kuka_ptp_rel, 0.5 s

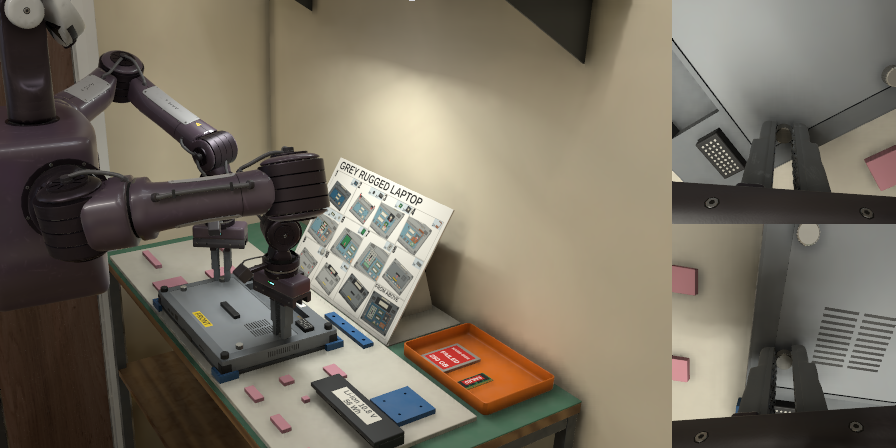R joints 99 23 -112 102 -70 4 149, 445 -69 842, 0 0 -100, -32 95 0, 12. L joints 112 46 -128 115 -64 4 -146, 424 213 844, 0 0 -100, -85 52 0, 12. Torso joints 682. Base. Camera -70 -1274 1564, 43 83 -36, 89 -46 1

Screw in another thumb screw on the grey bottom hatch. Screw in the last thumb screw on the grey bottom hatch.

R: PTP_REL {A1 -1.72, A2 0.34, A3 2.09, A4 -0.48, A5 -2.03, A6 -1.11, A7 13.41}
R: GRIP(26.8)
L: PTP_REL {A1 0.66, A2 -0.36, A3 -0.93, A4 0.07, A5 0.81, A6 0.26, A7 -13.17}
L: GRIP(22.9)
